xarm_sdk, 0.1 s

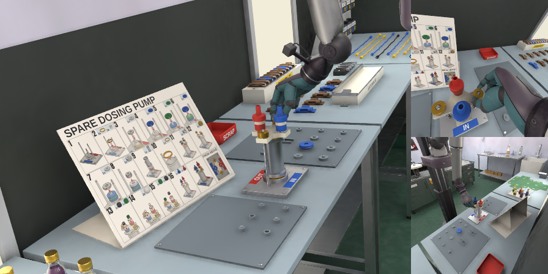R 487 -45 965, 30 36 -88, 77 -64 0, 11, tips 16 29 124, 15 65 125, 7 43 68, -10 40 60, -21 40 55. Base. Camera -13 1119 1369, 50 -80 -32, -86 -49 -13
arm.set_servo_cartesian([486.9, -44.9, 964.6, -180.0, -28.0, 50.6])
arm.set_gripper_position(95)
arm.move_thumb(16.4, 28.5, 124.0)
arm.move_index(15.3, 65.0, 124.7)
arm.move_middle(6.5, 43.5, 68.3)
arm.move_ring(-9.7, 40.2, 60.4)
arm.move_little(-20.8, 39.8, 55.2)
base.move(0.0, 0.0, 0.0)

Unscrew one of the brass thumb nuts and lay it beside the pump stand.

arm.set_servo_cartesian([488.1, -48.0, 965.3, -180.6, -28.4, 80.8])
arm.set_gripper_position(0)
arm.move_thumb(15.9, 39.1, 121.2)
arm.move_index(17.3, 53.2, 121.4)
arm.move_middle(6.5, 43.6, 66.2)
arm.move_ring(-9.8, 40.1, 58.2)
arm.move_little(-20.7, 39.3, 54.5)
